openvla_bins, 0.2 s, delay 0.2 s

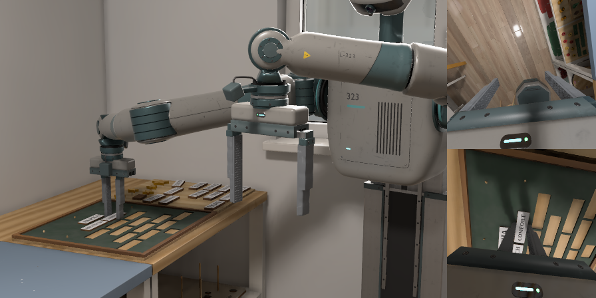R -322 190 2037, 0 98 18, 91 7 -40, 29. L 77 89 1189, 0 98 18, -78 -11 61, 128. Camera 572, 0 -98 -18

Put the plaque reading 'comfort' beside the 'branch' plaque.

128 128 128 128 128 128 78 128 128 128 128 128 128 255
